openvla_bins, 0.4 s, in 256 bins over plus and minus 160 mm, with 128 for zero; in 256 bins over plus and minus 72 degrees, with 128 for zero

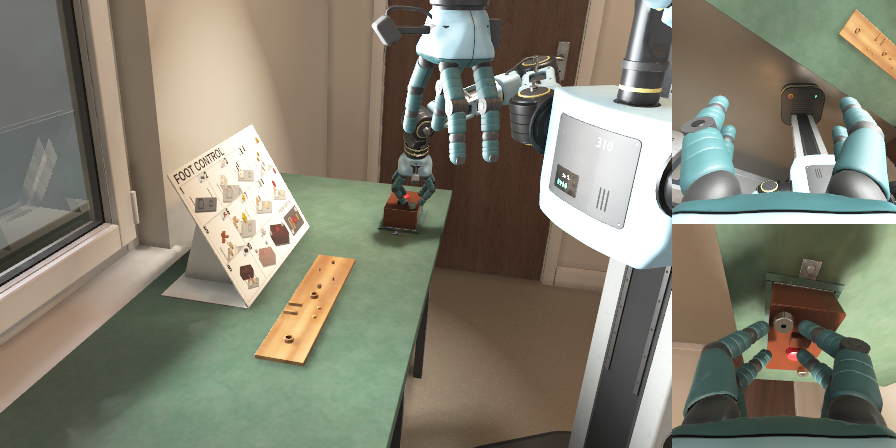R 198 -73 1531, 2 75 66, -100 -5 8, 29, tips 18 -23 131, 19 23 131, -19 22 131, -19 -23 131. L 125 -100 661, -2 92 39, -26 -38 89, 112, tips 19 66 131, 19 -66 131, -19 -66 131, -19 66 131. Base. Camera 617, 2 -92 -39

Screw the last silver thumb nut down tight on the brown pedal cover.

127 130 129 128 120 124 40 128 134 128 128 123 128 128 123 128 128 134 128 128 128 128 128 128 128 255 128 128 128 128 128 128 128 128 128 128 128 128 128 128 128
